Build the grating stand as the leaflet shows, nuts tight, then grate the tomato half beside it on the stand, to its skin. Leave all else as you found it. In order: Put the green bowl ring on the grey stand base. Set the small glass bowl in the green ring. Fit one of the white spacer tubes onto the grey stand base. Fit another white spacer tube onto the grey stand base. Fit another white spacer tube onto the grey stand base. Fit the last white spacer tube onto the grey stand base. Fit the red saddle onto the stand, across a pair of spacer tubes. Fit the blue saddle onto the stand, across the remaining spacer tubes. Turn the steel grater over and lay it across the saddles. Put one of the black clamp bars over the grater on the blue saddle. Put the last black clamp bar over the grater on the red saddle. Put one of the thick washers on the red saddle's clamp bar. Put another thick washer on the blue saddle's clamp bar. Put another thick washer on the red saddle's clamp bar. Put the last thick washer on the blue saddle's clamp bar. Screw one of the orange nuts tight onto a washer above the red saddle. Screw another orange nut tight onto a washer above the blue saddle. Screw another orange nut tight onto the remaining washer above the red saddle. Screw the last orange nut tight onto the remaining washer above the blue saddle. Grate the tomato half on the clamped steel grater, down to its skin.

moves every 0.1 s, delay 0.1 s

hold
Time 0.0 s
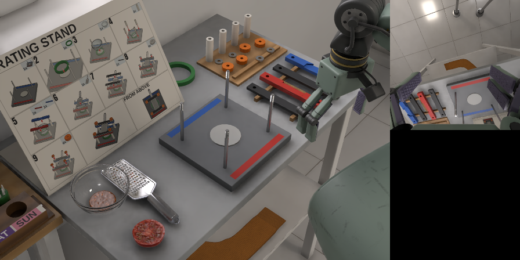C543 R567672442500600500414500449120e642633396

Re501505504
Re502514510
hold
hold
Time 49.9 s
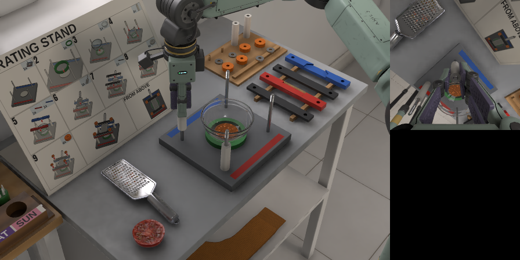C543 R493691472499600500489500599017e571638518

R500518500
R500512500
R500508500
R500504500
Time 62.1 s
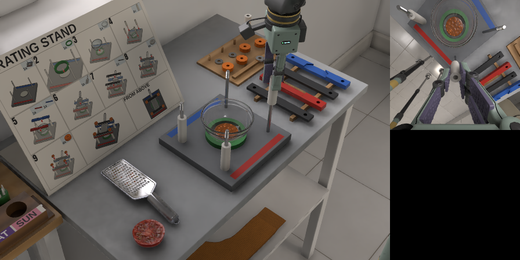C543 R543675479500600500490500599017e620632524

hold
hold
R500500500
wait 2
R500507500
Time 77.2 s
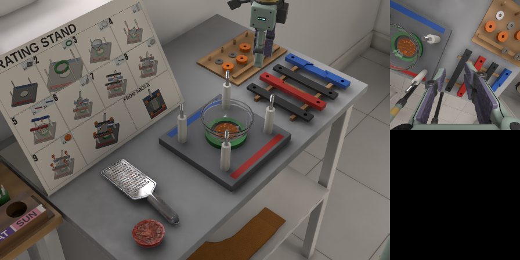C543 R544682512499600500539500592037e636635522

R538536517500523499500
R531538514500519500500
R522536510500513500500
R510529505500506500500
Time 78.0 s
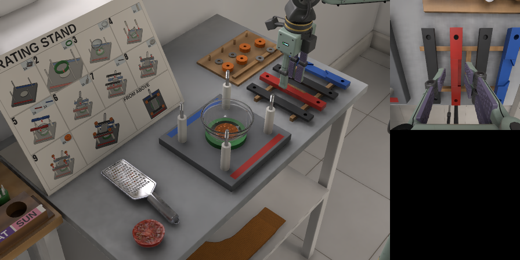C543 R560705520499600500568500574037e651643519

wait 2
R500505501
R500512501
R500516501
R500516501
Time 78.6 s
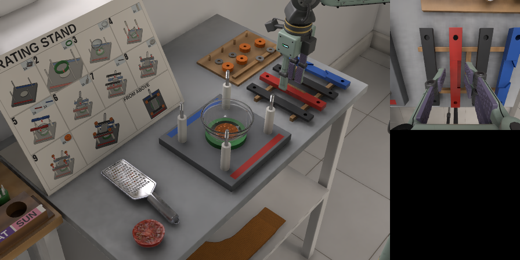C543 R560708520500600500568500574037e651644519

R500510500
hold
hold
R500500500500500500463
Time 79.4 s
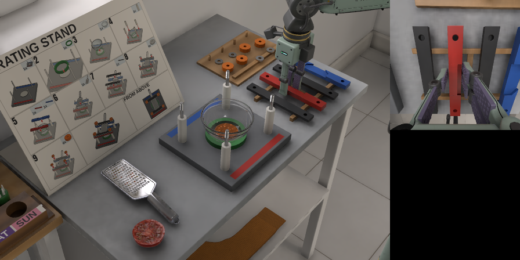C543 R560711520500600500568500574024e651645520

hold
hold
hold
hold
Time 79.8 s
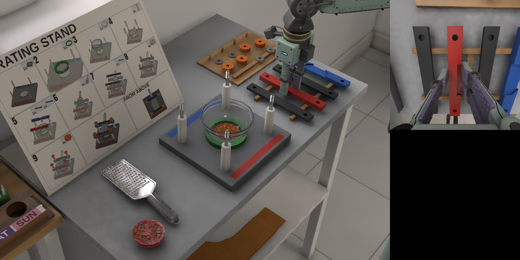C543 R560711520500600500568500574023e651645520

hold
R500492500
R500483499500499500500
R499470497500497500500
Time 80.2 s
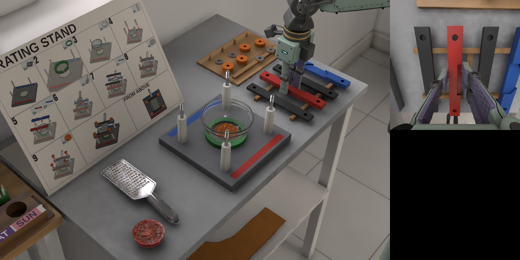C543 R560708520499600500567500574023e651644519

R496461493500494499500
R491458485500488499500
R486458476499482500500
R483462469499476500500
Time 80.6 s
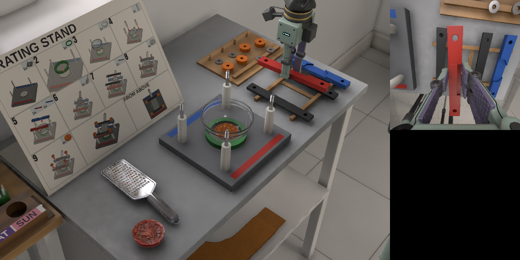C543 R557691514500600500554500584023e647637519

R480465464500471500500
R476471459500467500500
R475477456499466499500e459495512
R475485455499465499500e455499512
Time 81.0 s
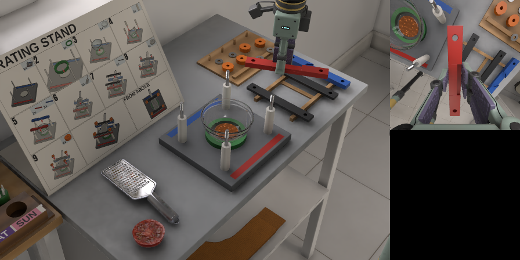C543 R548678497500600500511500599023e633633522

R475493457500466500500
R475497456499466500500
R475499456499466500500
R477500460499468501500
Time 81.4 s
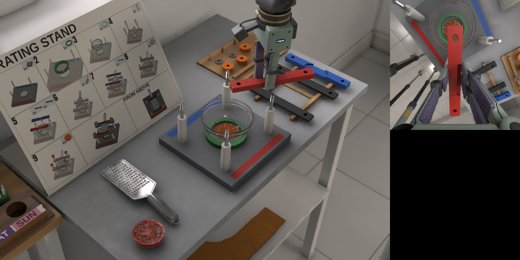C543 R537676479501600500463500593023e613632525

R479500463500471501500
R483500470500476500500
R486501475500480500500
R490506483499487500500
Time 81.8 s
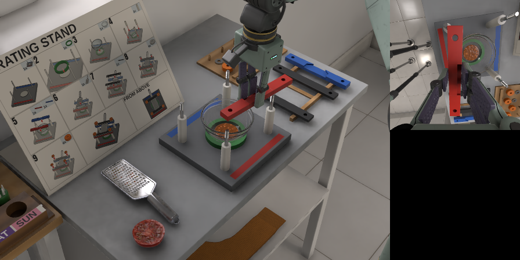C543 R530677465500600501431500573023e596633524

R494511489499492500500
R497509495500496500500
hold
hold
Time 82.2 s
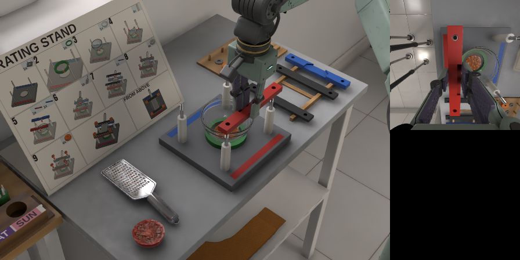C543 R528680462500600500426500567023e592634524

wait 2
R500501500
R500503500
R500505500
R500505500
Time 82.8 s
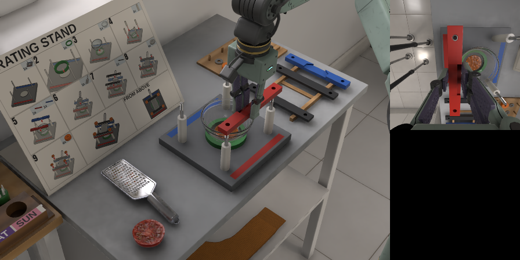C543 R528681462500600500426500567023e592635524

R500505500
R500505500
R500505500
R500506500
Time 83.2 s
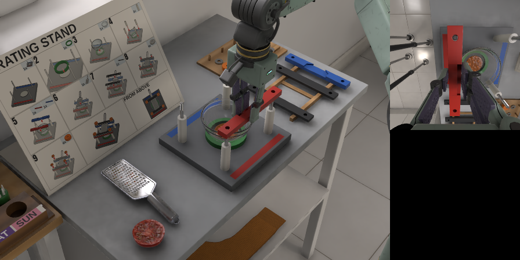C543 R528683462500600500426500567023e592636524

R500506500
R500505500
R500505500
R500505500
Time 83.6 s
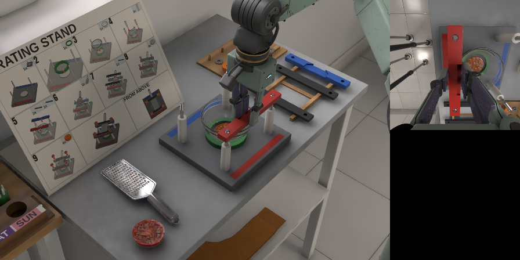C543 R528685463500600500426500567023e592636525

R500504500
hold
hold
hold
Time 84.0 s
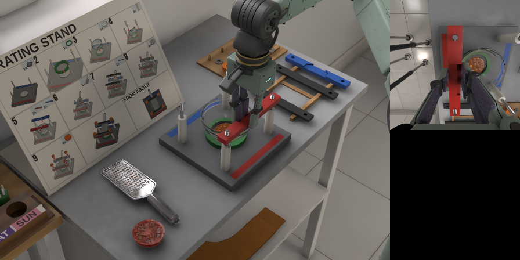C543 R528687462500600500426500567023e592637525

R500504500
R500508500
R500508500
R500507500
R500506500
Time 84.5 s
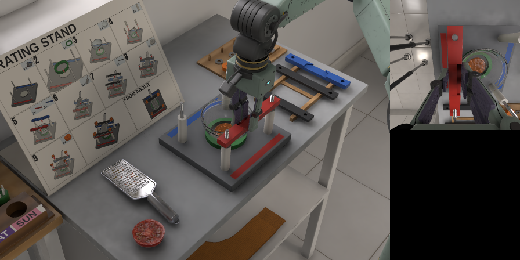C543 R528689463500600500426500567023e592638525

R500505500
hold
hold
R500500500
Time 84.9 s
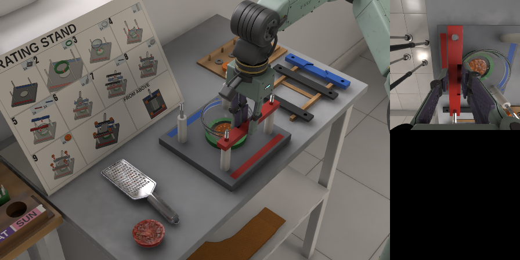C543 R528691462500600500426500567023e592639525

hold
hold
R500500500500500500515
hold
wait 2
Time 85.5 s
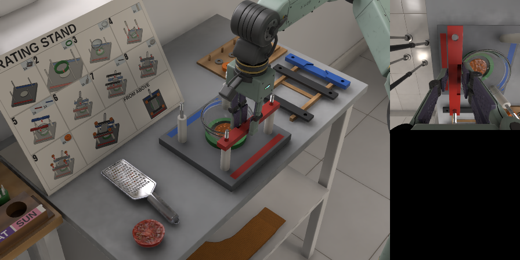C543 R528691462500600500426500567034e592639525

hold
hold
R500496500
R500489500
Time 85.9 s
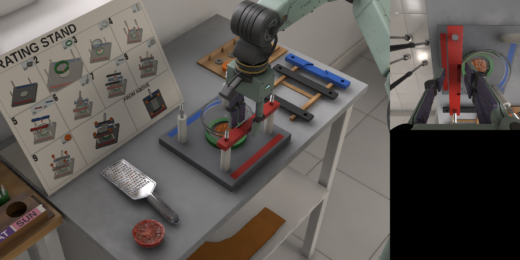C543 R528691462500600500426500567039e592639525

R503478504500502500500
R507468510500506500500
R514470521500512500500
R522481533500519500500
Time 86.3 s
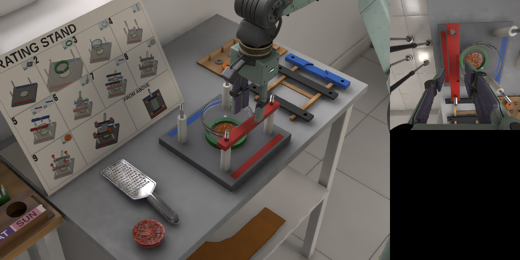C543 R531680467500600500432500573039e598634525

R528492543500524500500
R531498547500527500500
R532500547500528500500
R533500549500528499500
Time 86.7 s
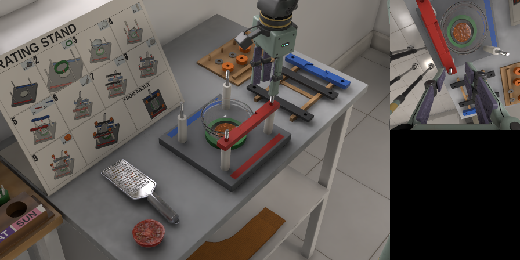C543 R543677486499600500464500593038e622636526

R533501549500528499500e551509492
R532502548500528499500
R531506548500528500500
R530510547501527500500
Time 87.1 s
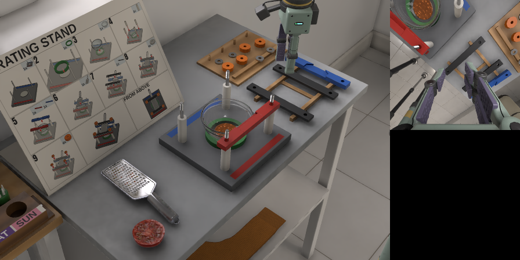C543 R557678506499600499504501600039e643640521

R530515546501526499500
R530520546501526499500
R529524544501525500500
R528527542501524500500
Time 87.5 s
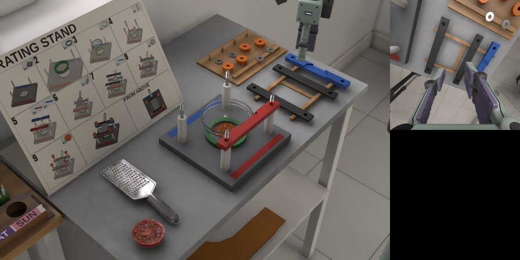C543 R568685523500600499537501593039e654643517

R526530540500523499500
R523531536500520500500
R517531527501515500500
R509528514501508500500
